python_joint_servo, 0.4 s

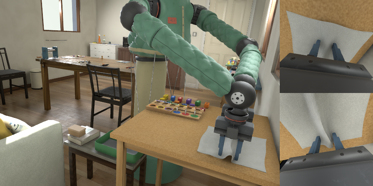R joints 81 34 -113 62 -84 62 -95, 948 -350 773, 0 0 -100, 84 54 0, 40. L joints 68 -3 -90 54 71 -78 1, 863 -218 773, 0 0 -100, 84 54 0, 40. Torso joints 758. Base. Camera 1332 -922 1151, -84 47 -28, 48 88 5
right.servo_j([1.417, 0.600, -1.968, 1.083, -1.460, 1.076, -1.652])
right.gripper.move(0.040)
left.servo_j([1.185, -0.045, -1.567, 0.942, 1.235, -1.356, 0.019])
left.gripper.move(0.040)
torso.move(0.758)
base.move(0.000, 0.000, 0.000)

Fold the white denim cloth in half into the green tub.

right.servo_j([1.411, 0.597, -1.967, 1.078, -1.459, 1.073, -1.663])
right.gripper.move(0.035)
left.servo_j([1.182, -0.047, -1.568, 0.934, 1.235, -1.354, 0.014])
left.gripper.move(0.034)
